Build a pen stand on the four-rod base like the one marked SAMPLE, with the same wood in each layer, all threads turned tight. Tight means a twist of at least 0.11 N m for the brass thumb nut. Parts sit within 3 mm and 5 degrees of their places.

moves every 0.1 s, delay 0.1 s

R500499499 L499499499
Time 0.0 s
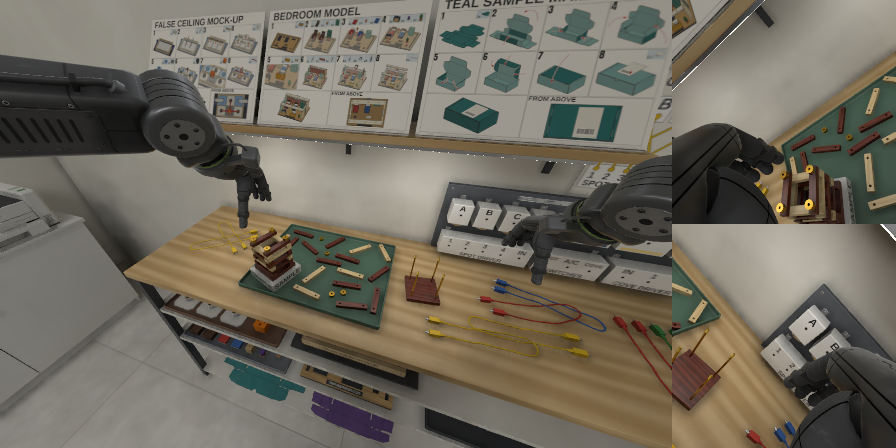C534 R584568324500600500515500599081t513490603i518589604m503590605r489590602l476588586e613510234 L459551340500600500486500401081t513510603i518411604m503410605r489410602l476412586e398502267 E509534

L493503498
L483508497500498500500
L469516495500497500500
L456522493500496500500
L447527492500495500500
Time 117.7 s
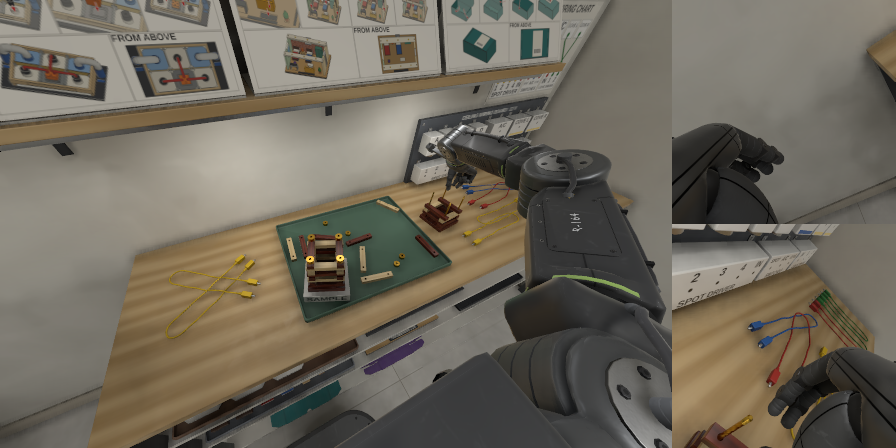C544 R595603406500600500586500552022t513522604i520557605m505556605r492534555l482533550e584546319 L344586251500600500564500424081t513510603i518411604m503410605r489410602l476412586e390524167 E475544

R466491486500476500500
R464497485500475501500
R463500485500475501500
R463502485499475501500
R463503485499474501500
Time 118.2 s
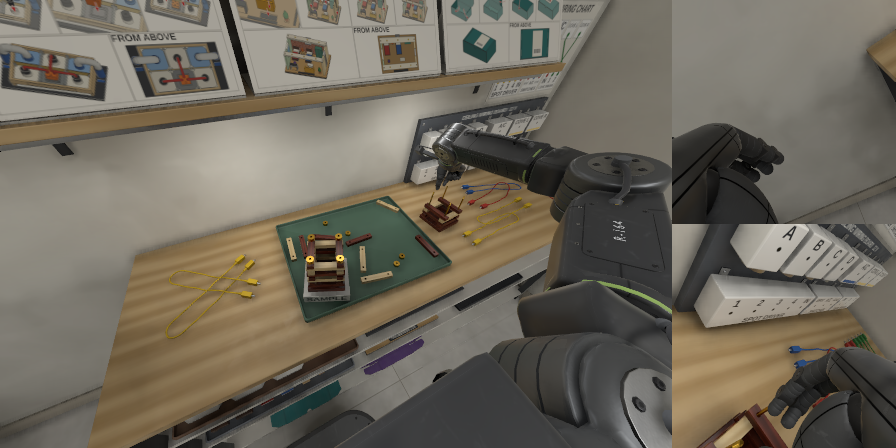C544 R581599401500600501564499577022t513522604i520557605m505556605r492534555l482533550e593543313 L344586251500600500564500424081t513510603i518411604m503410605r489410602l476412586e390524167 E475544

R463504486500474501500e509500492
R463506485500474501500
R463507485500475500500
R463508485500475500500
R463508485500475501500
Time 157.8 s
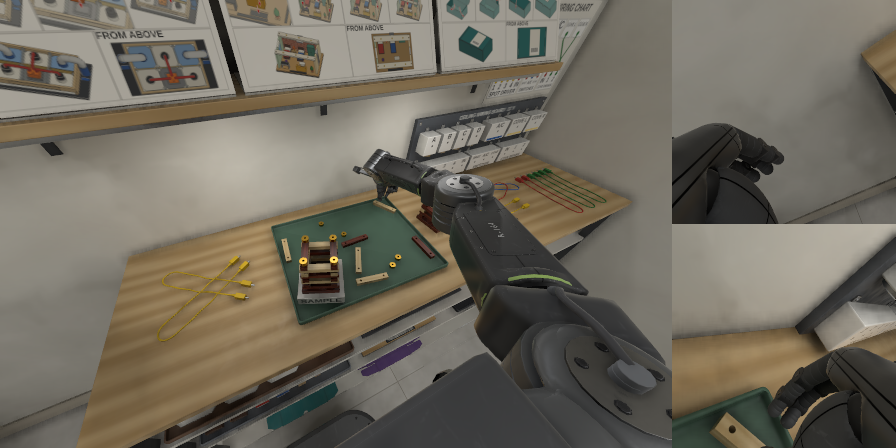C544 R541623416501600499560500580021t512522604i520556605m505556605r491534555l482533550e556562329 L344585251500600500564500424081t513510603i518411604m503410605r489410602l476412586e390523167 E475544

R501519499
R501525499
R501523499
R501516499
hold
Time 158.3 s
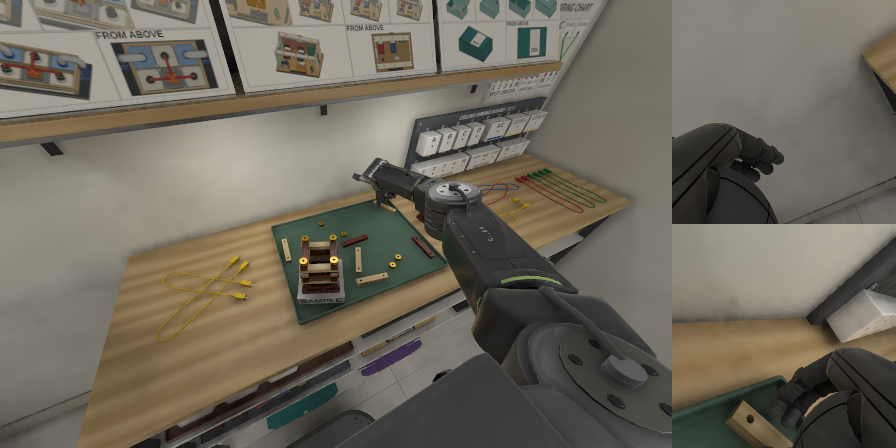C544 R541630416501600499560500580021t512522604i520556605m505556605r491534555l482533550e553565328 L344585251500600500564500424081t513510603i518411604m503410605r489410602l476412586e390523167 E475544

hold
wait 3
Rt500503500i500497500m500497500
Rt500505500i500495500m500495500
Ri500495500m500495500
Rt500504500i500496500m500496500
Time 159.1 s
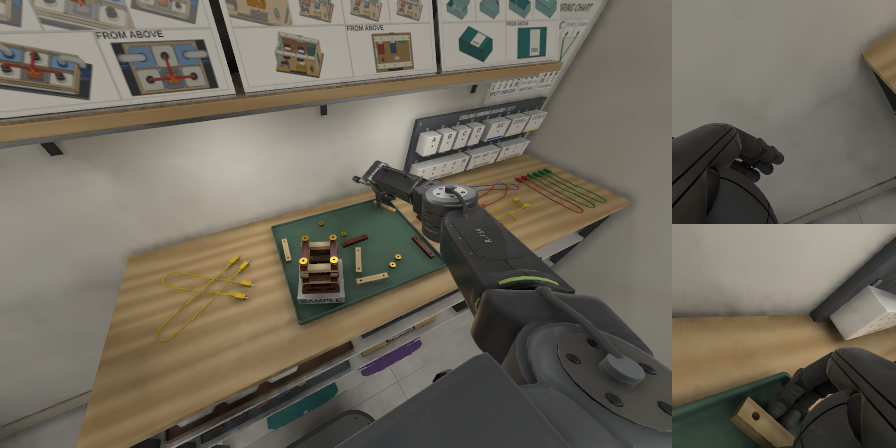C544 R541631416501600499560500580017t512524604i520554606m505554605r491534555l482533550e552567328 L344585251500600500564500424081t513510603i518411604m503410605r489410602l476412586e390523167 E475544

Rt501504499i500498499m500499499
Rt501511497i499495498m500496498r500500498l501500498
Rt502518493i499492497m499493496
Rt502518493i499491497m499492496r500500498
Rt502518493i498490496m499490496r500500498l501500498
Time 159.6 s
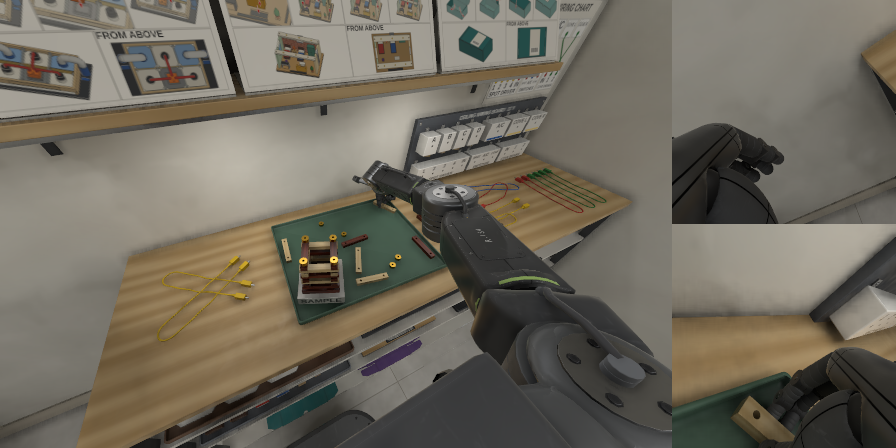C544 R541631416501600500560500580012t513527604i520552605m506552605r491534554l482533549e552567328 L344585251500600500564500424081t513510603i518411604m503410605r489410602l476412586e390523167 E475544

Rt502517494r500500498
Rr500500498l500500498
Ri499490497r500500498l500500498
R501497498
R502486498500501501500m500492496r500500498l500500498
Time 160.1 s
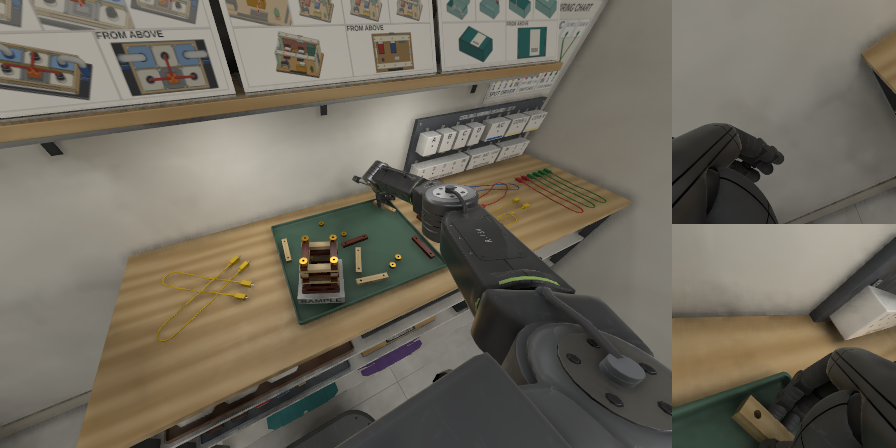C544 R541631416501600499560500580011t513528604i519551605m505551605r492534551l482533546e552567328 L344585251500600500564500424081t513510603i518411604m503410605r489410602l476412586e390523167 E475544

R506472498
R518459495500503501500
R530450493500506500500r500501498l500501499
R539446490500508500500
R544444489500509500500
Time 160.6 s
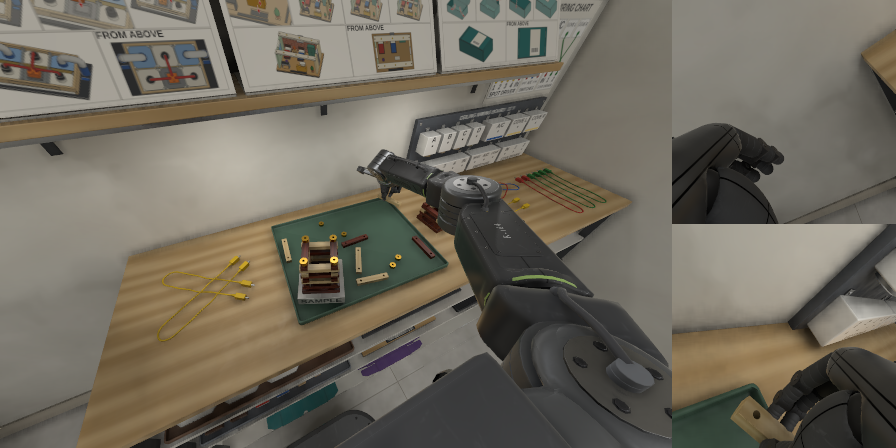C544 R546620415500600500563500578011t513528604i520551605m505551605r492534549l482533544e561561328 L344585251500600500564500423081t513510603i518411604m503410605r489410602l476412586e390523167 E475544

R547447489500509500500
R551452488500510500500r500501499l500501499
R558465487500511501500
R564478485500513501500e532489485
R568490484500514501500e529493486
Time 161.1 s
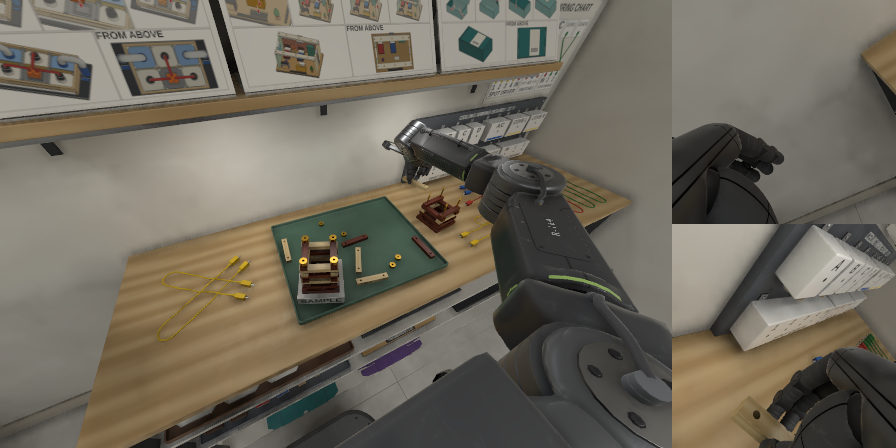C544 R565600411500600500573499569011t513528604i520551605m505551605r492536547l482535543e576552323 L344585251500600500564500423081t513510603i518411604m503410605r489410602l476412586e390523167 E475544

R568495484500514500500
R560499486499512500500
R548499488500509500500
R530499492500506500500
R516499495
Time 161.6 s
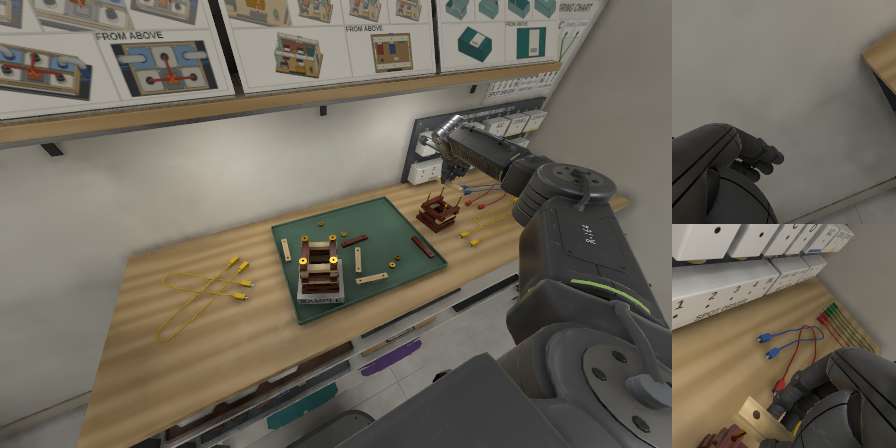C544 R590598406499600500584501555011t513528604i520551605m505551605r492536547l481535543e586551318 L344585251500600500564500423081t513510603i518411604m503410605r489410602l476412586e390523167 E475544

hold
hold
hold
R500507499500500499500
R499514500
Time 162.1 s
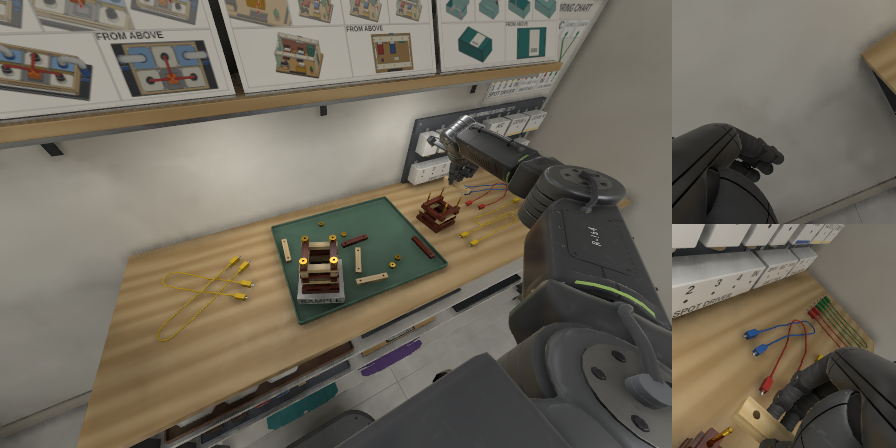C544 R594598405499600500585500552011t513528604i520551605m505551605r492536547l481535543e588551317 L344585251500600500564500423081t513510603i518411604m503410605r489410602l476412586e390523167 E475544

R499517500
R499514500
R500511499
R500508499
hold
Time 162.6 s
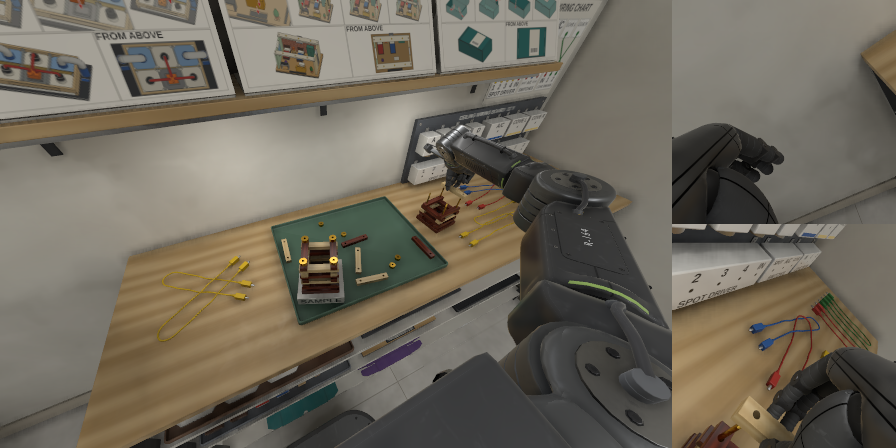C544 R594604405500600500585500552011t513528604i520551605m505551605r492536547l481535543e587553317 L344585251500600500564500424081t513510603i518411604m503410605r489410602l476412586e390523167 E475544

hold
R500501499
hold
hold
hold
R500504499
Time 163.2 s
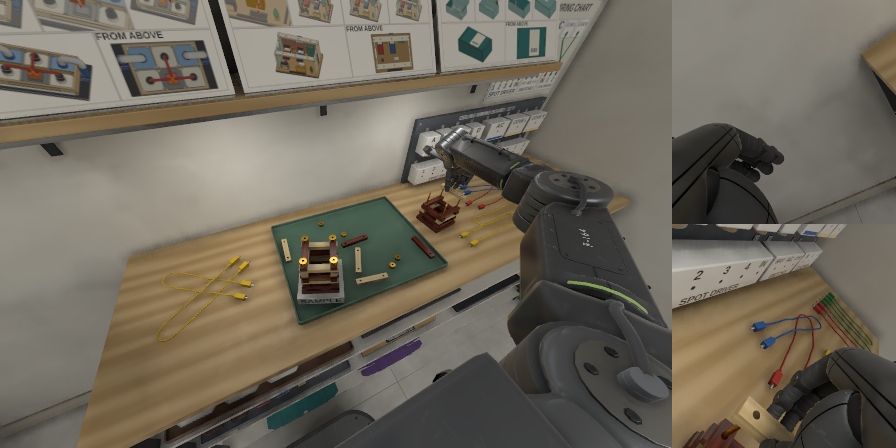C544 R594605405500600500585500553011t513527604i520551605m505551605r492536547l481535543e587553317 L344585251500600500564500424081t513510603i518411604m503410605r489410602l476412586e390523167 E475544

R500510499
R500518499
R500522499
R501521499
R501517499
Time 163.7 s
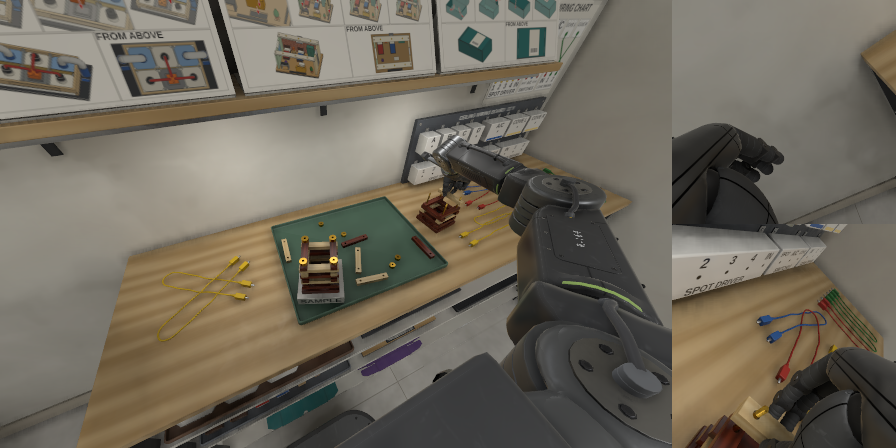C544 R593611405500600500585500553011t513527604i520551605m505551605r492536547l481535543e586555318 L344585251500600500564500424081t513510603i518411604m503410605r489410602l476412586e390523167 E475544

R501511499
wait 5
Rt500509497i499495498m500496498
Rt500499500i500499500m500499500
Ri500501500m500501500
Rt500499500i500502500m500502500
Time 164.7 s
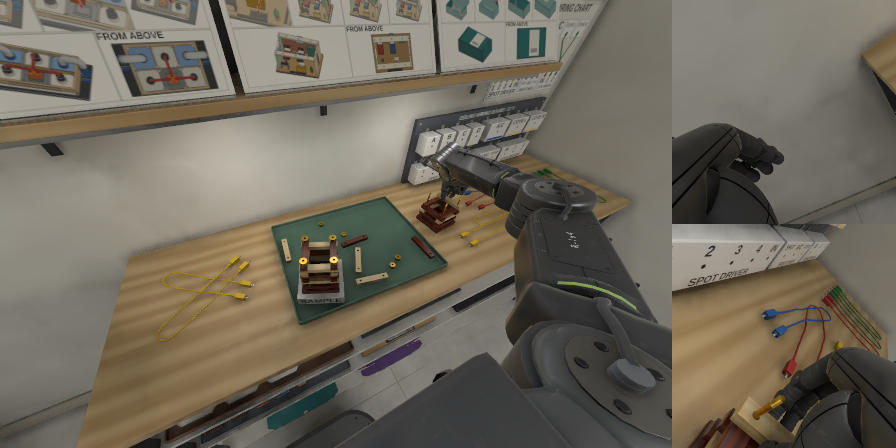C544 R594615405500600500585500553014t512525604i520552605m506552605r492536547l481535543e586557318 L344585251500600500564500424081t513510603i518411604m503410605r489410602l476412586e390523167 E475544

Rt500499500i500503500m500503500
Rt500498500i500503500m500503500
Rt500497500i500503500
hold
Rm500501500r500498502l500500501
Ri500501500m500501500r500498505l501498504
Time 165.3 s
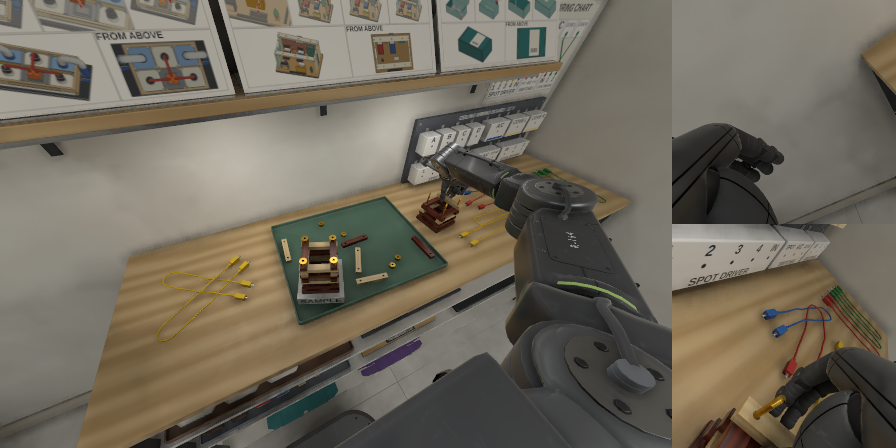C544 R594615405500600500585500553021t512522604i520556605m506555605r492536547l481535543e585557318 L344585251500600500564500424081t513510603i518411604m503410605r489410602l476412586e390523167 E475544

Rr500499504l500499503
Rr500500503l501498503
R500492499r500500502l500499504
R500478499
R497463496500499500500r500500502l500500502
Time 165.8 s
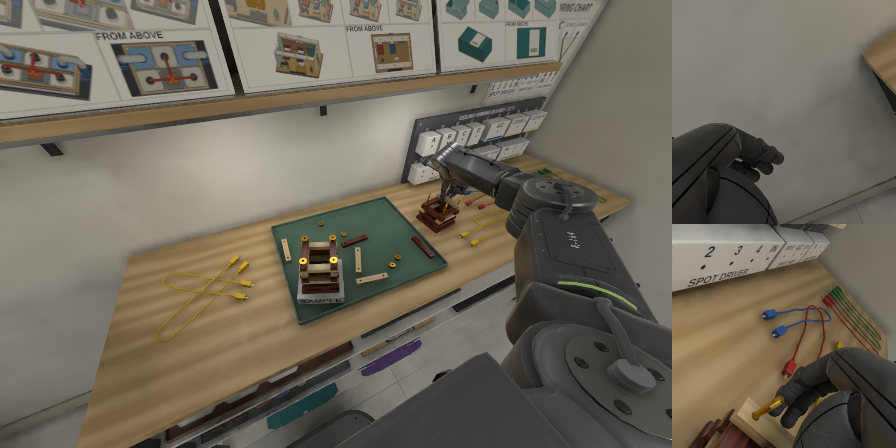C544 R594614405500600500585500553022t512522604i520557605m506556605r492534552l482532548e586557318 L344585251500600500564500424081t513510603i518411604m503410605r489410602l476412586e390523167 E475544

R492452492500496500500r500500502l500500501e514479492
R482455484500490500500e521481486
R470468475499484500500r500500502
R462482468499479500500
R457491464499476501500
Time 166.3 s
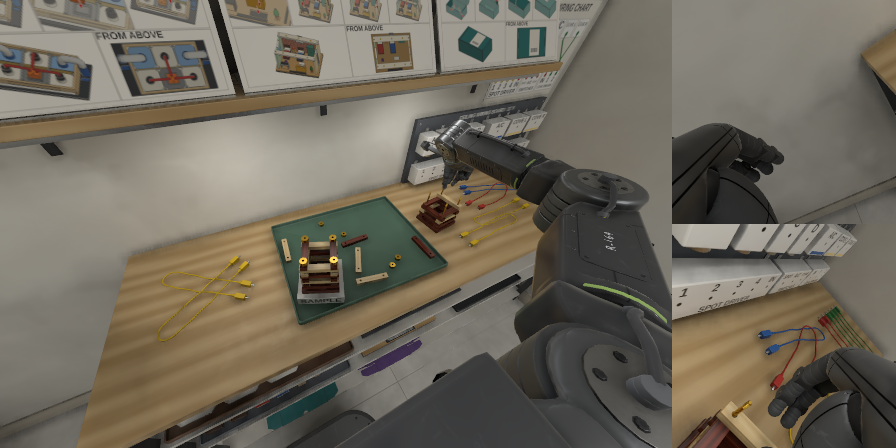C544 R587598400501600500578499562022t512522604i520557605m506556605r492534555l482532550e592551314 L344585251500600500564500424081t513510603i518411604m503410605r489410602l476412586e390523167 E475544

R455493463499475501500
R454494463499475501500
R454494463499475501500
R454494463499474501500
R454495462499474500500
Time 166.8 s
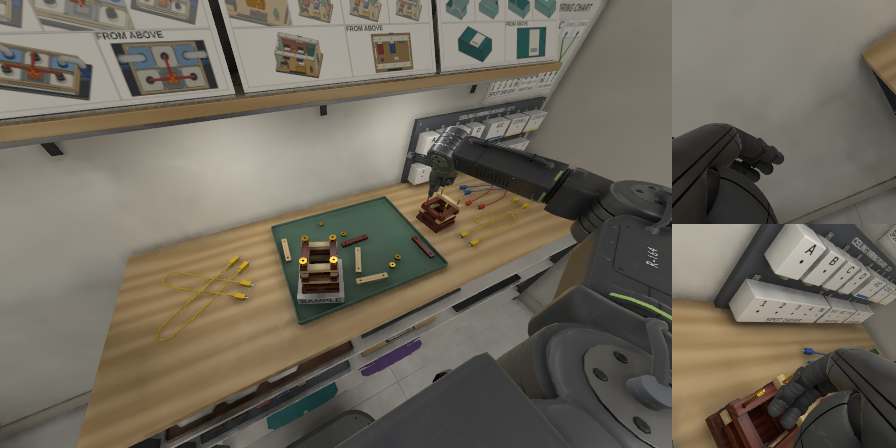C544 R569595386501600500552499585022t512522604i520557605m506556605r492534555l482532550e602550305 L344585251500600500564500424081t513510603i518411604m503410605r489410602l476412586e390523167 E475544

R454495462499474500500
R454495463499475501500
R454495463499475501500
R454495463499475501500
R454494463499474500500
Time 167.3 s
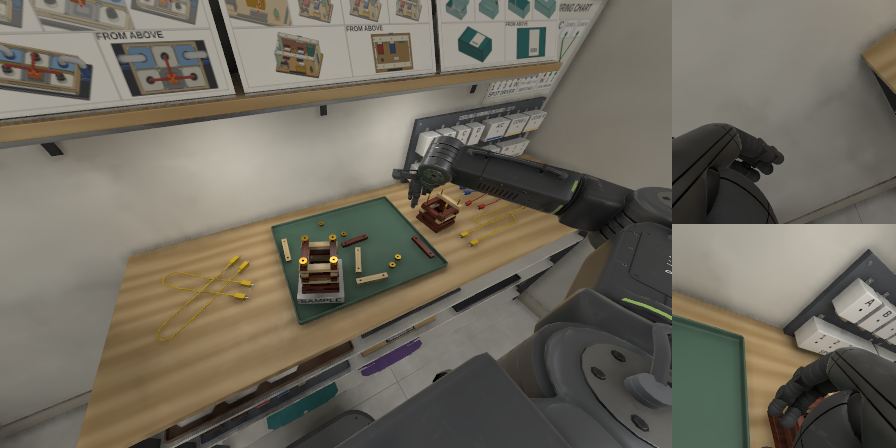C544 R550593371501600500519500598022t512522604i520557605m506556605r492534555l482532550e605550300 L344585251500600500564500424081t513510603i518411604m503410605r489410602l476412586e390523167 E475544

R454494463499474501500
R454494463499474501500
R454495463499475501500e495496506 Le500499500
R454495463499475500500
R454495462499475500500
